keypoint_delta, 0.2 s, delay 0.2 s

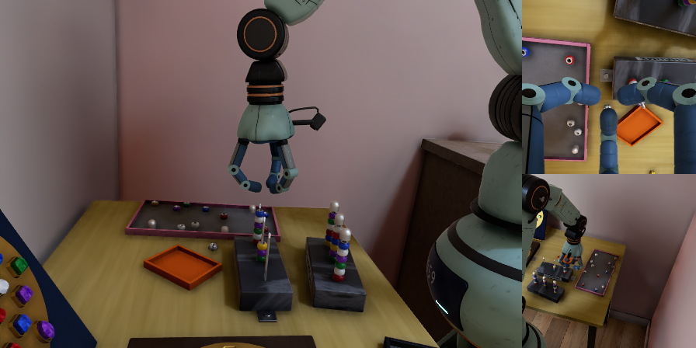R 30 217 622, 11 99 -2, -35 2 -94, 19, tips 0 -18 132, 15 9 132, -15 9 133. Base. Camera 1150, 3 29 96, 100 -9 0

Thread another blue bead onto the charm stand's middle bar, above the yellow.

R491546586526495501527496491t500500500i500500500m500500500 B500500500
